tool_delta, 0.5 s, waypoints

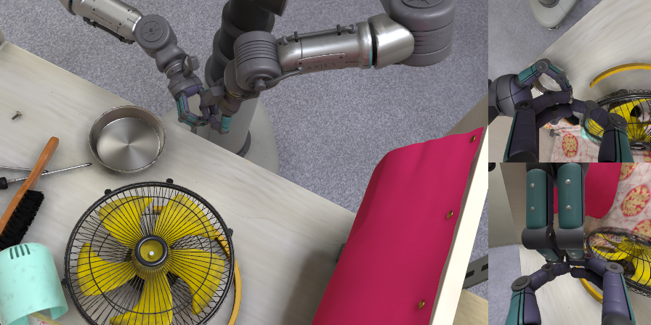R 54 739 433, 55 18 -82, -79 -22 -58, 0, tips 0 -6 84, 8 4 85, -8 5 85. L 53 725 435, -29 96 3, 39 15 -91, 0, tips 0 6 85, 8 -5 85, -8 -1 84. Camera 913, 14 89 44, 99 -15 0

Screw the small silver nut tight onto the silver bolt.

R501499500t500512489i500491495m500487488 L502496500500500608500t500497498i500505497m500500500
